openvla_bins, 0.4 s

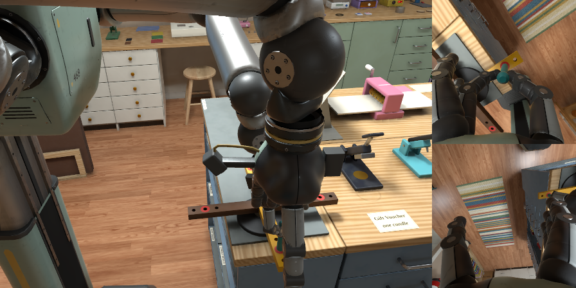R 84 119 441, 2 85 53, -2 -53 85, 126, tips 0 -75 145, 23 74 147, 0 74 147, -23 74 147. L 141 177 730, 27 84 47, -51 54 -67, 7, tips 0 12 144, 23 -78 145, 0 -12 146, -23 -79 145. Base. Camera 1544, -2 -84 -54

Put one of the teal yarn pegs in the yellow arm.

128 128 128 128 128 128 255 128 128 128 128 128 128 128 128 128 128 128 128 128 131 130 128 128 128 0 128 131 130 128 128 128 128 124 133 128 128 128 128 128 128
